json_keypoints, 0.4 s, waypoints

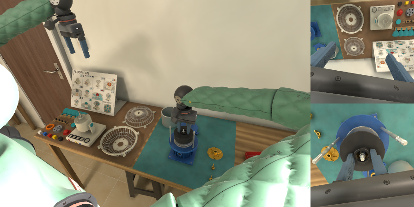R 657 -99 952, 0 0 -100, -21 98 0, 35. L 516 350 1334, 0 0 -100, 8 100 0, 110. Base. Camera 108 -363 1571, 64 49 -59, 56 -82 -8
{"right": {"points": [656.6, -99.0, 1071.7, 662.3, -126.4, 951.8, 650.8, -72.4, 951.6]}, "left": {"points": [516.0, 349.9, 1454.1, 521.1, 414.4, 1334.0, 511.2, 284.8, 1334.3]}, "base": [0.0, 0.0, 0.000]}

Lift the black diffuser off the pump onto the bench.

{"right": {"points": [667.5, -103.1, 1171.8, 672.1, -124.9, 1051.8, 662.9, -81.6, 1051.7]}, "left": {"points": [515.4, 350.0, 1454.3, 520.6, 414.5, 1334.1, 510.7, 284.9, 1334.4]}}
